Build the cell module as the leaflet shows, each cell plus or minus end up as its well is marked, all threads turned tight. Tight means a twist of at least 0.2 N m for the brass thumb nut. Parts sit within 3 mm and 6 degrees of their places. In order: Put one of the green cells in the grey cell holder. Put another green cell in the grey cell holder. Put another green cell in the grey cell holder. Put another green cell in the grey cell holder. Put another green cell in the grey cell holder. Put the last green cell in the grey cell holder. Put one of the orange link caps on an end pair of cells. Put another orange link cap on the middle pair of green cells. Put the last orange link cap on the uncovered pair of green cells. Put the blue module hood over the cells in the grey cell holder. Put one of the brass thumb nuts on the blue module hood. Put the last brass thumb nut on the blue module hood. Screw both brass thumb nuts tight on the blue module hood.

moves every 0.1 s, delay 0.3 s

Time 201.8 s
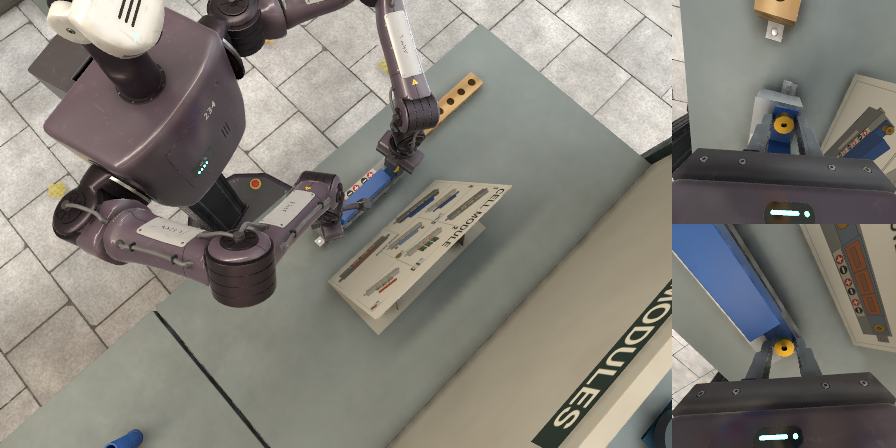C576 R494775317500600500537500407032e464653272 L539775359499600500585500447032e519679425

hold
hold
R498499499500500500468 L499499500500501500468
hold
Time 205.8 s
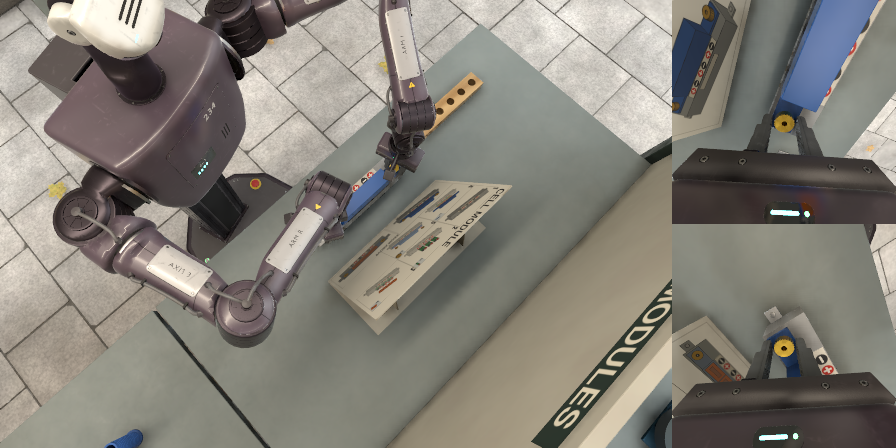C576 R494775317499600500473500596032e461679257 L539775359500600500413500549032e521669421

R498484500e501482500 L499484500
R495472499e500464502 L502474501
R490463500500500500540e496459499 L506465501500500499540
R480461499500500500540e490466492 L514462502500500499540
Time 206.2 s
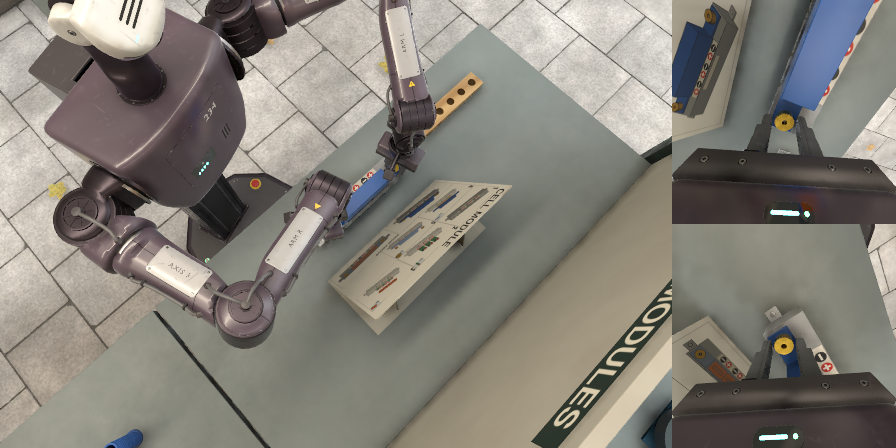C576 R494773317499600500474500596032e461678257 L539773359499600500413499550032e520669421

R471463498500500500540e486466491 L522464503500500500540
R466467497500500500540e484470489 L528469504501500500540
R466471498500500500540e485479489 L530474504501500500540
R474478498500500501540e488481494 L523481503500500500534
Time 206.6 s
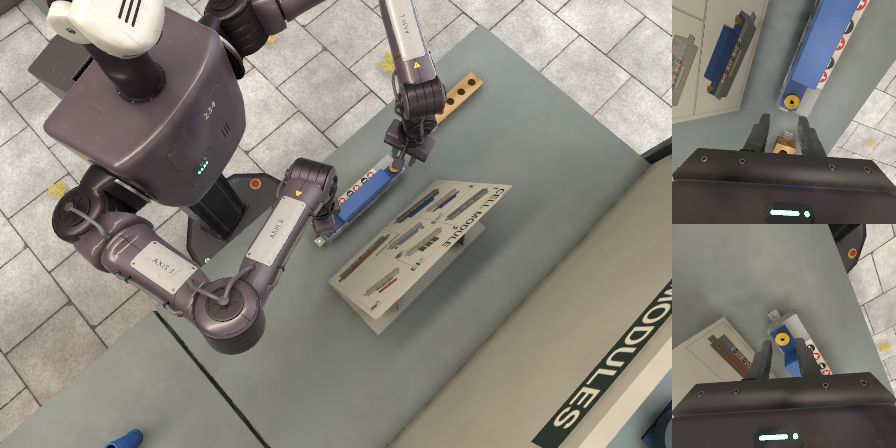C576 R488757317500600500473500596032e459662255 L544758360500600500413501550045e519663424

R483487499500500501536e491481499 L514488503
R491494500e495489501 L506494502
hold
L499499499
